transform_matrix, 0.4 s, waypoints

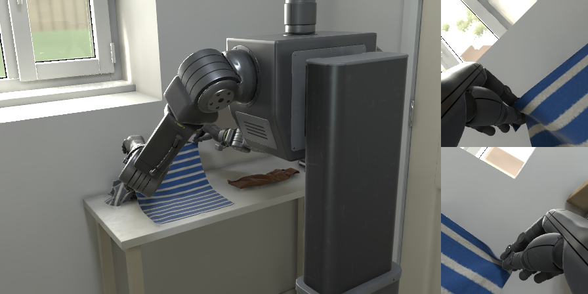R 727 -119 962, 74 31 -60, 61 8 79, 0, tips 13 39 105, 19 43 106, 3 42 106, -11 38 102, -23 39 91. L 728 116 962, 79 -8 -61, -60 13 -79, 0, tips 11 -38 105, 19 -43 106, 2 -39 106, -10 -38 102, -24 -40 92. Base. Camera -701 672 1420, 81 -51 -29, -54 -84 -3
right matrix: -0.292 0.610 0.737 0.727 0.947 0.078 0.312 -0.119 0.133 0.789 -0.600 0.962; gripper: 0.000; thumb: 0.013 0.039 0.105; index: 0.019 0.043 0.106; middle: 0.003 0.042 0.106; ring: -0.011 0.038 0.102; little: -0.023 0.039 0.091
left matrix: -0.148 -0.598 0.788 0.728 -0.988 0.133 -0.084 0.116 -0.055 -0.790 -0.611 0.962; gripper: 0.000; thumb: 0.011 -0.038 0.105; index: 0.019 -0.043 0.106; middle: 0.002 -0.039 0.106; ring: -0.010 -0.038 0.102; little: -0.024 -0.040 0.092
base: 0.000 0.000 0.000

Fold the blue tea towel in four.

right matrix: -0.280 0.631 0.723 0.715 0.950 0.077 0.301 -0.119 0.134 0.772 -0.622 0.963; thumb: 0.015 0.064 0.094; index: 0.016 0.030 0.100; middle: 0.004 0.036 0.102
left matrix: -0.150 -0.613 0.776 0.716 -0.987 0.138 -0.082 0.117 -0.057 -0.778 -0.626 0.963; thumb: 0.016 -0.062 0.095; index: 0.016 -0.029 0.100; middle: 0.004 -0.032 0.102
